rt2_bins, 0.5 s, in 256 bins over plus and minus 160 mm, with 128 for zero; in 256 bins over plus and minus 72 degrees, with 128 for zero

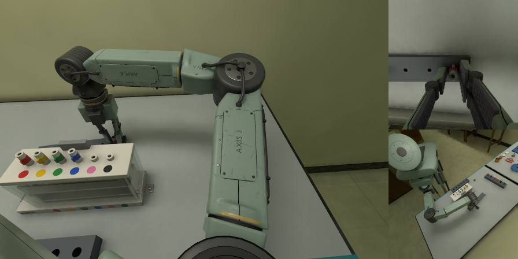R 463 447 42, 0 0 -100, 59 -81 0, 23. Base. Head 26 46. Camera 228 35 482, 62 30 -72, 44 -90 0

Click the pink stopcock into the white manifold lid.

0 128 128 128 128 128 128 239 128 128 128 128 128
